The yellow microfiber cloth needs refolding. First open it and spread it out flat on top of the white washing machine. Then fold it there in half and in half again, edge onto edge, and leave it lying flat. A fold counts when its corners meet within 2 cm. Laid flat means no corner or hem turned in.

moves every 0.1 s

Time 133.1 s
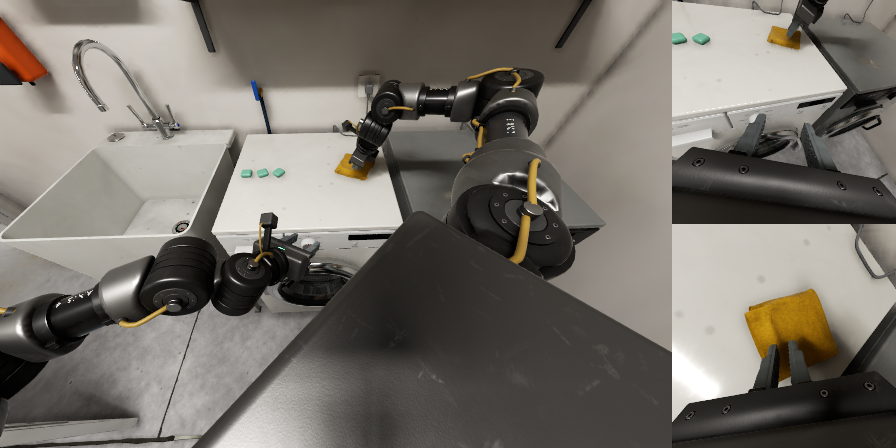C552 R519629419485588545549467581015e584551366 L482615326535558574591500458050e394574260

hold
R499501500502499507500
R499501501503497514500
R501501501503497517500
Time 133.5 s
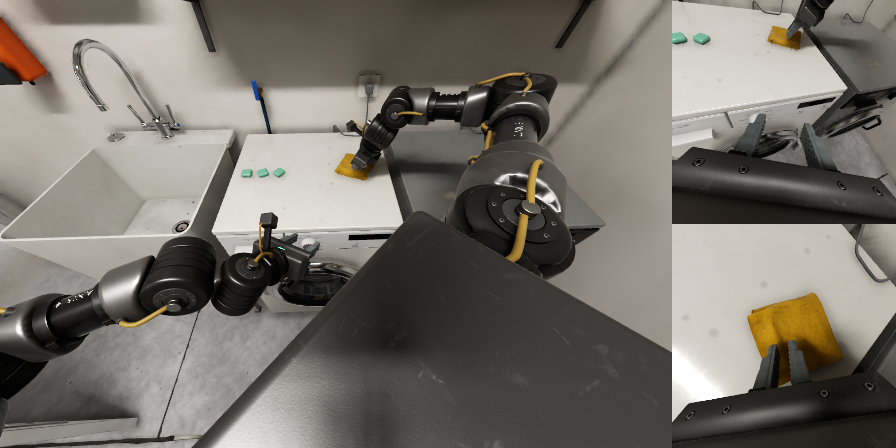C552 R519630419474584547551471581015e589552363 L482615326535558574591500458050e395574260

R501500502503497517500
R499500501503497517500
R498500501504497517500
R499500501504497517500
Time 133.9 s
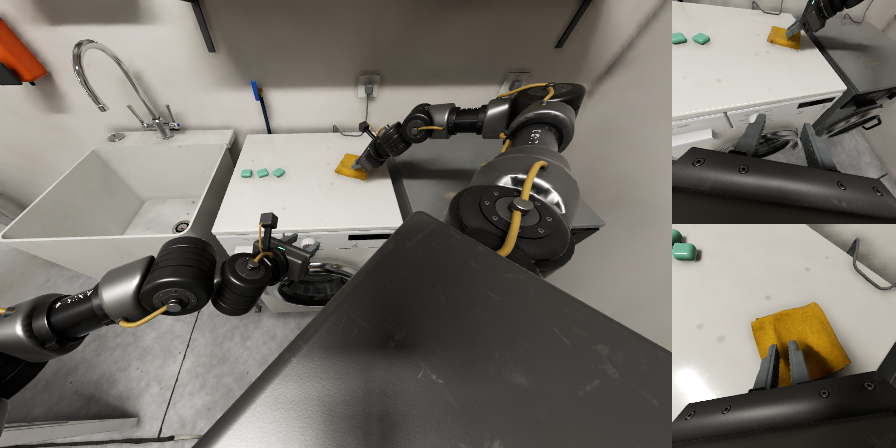C552 R518630420454574549553479582015e599554356 L482615326535558574591500458050e394574260

R501499501504497517500
R501499501503497517500
R500499501503497516500
R500499501502498511500
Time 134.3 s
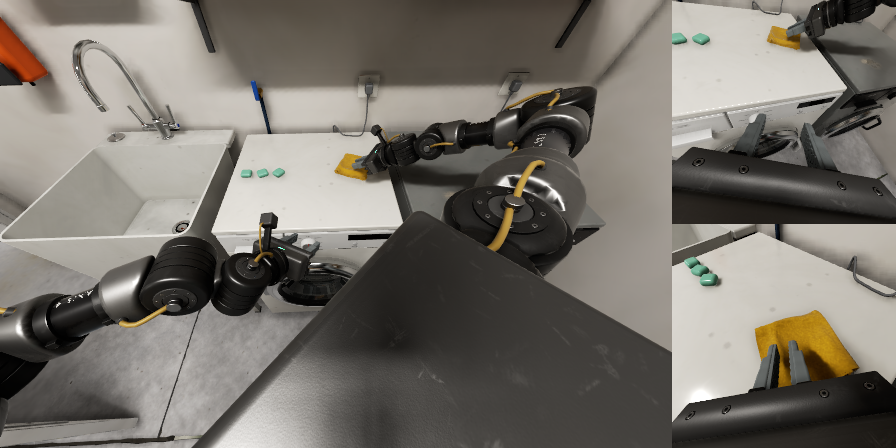C552 R518630420437559550554487583015e604554352 L482615326535558574591500458050e394574260

hold
hold
hold
R504501502497500492510
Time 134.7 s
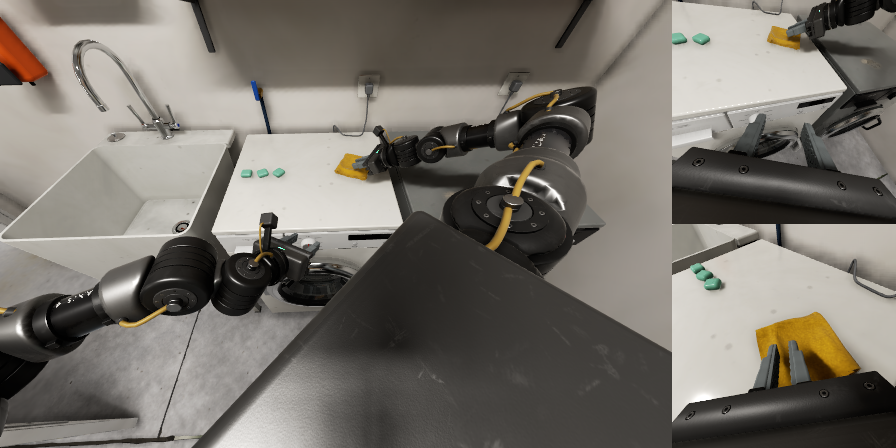C552 R519630420436558550554488584015e604555352 L482615326535558574591500458050e394574260

R508502504494499485520
R510501506492499482500
R510502505491500481528
R510502505491500481500
